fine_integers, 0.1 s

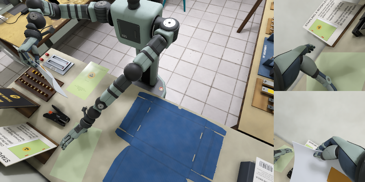R 569 -222 1153, 43 41 -81, 88 0 47, 0, tips 11 34 105, 16 45 106, 4 45 106, -10 45 101. L 761 -15 834, 49 -13 -86, -83 22 -51, 81, tips 13 31 89, 18 -110 90, 4 -111 91, -11 -111 88. Base. Camera 685 397 1606, -39 -28 -87, -48 87 -6
56863,-22192,115285,19721,21823,9598,0,1114,3440,10506,1550,4502,10582,361,4533,10607,-1011,4459,10070,76136,-1496,83361,-16821,21801,-5956,8060,1254,3121,8919,1779,-10994,8962,354,-11053,9090,-1067,-11131,8810,0,0,0

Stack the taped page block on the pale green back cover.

56861,-22192,115316,19715,21825,9573,0,1461,5748,9461,1632,3120,10011,397,3776,10205,-1011,4448,10064,76152,-1524,83031,-16800,21784,-5984,8060,1244,3182,8863,1776,-10992,8964,358,-11022,9082,-1064,-11144,8801,-24,2,0
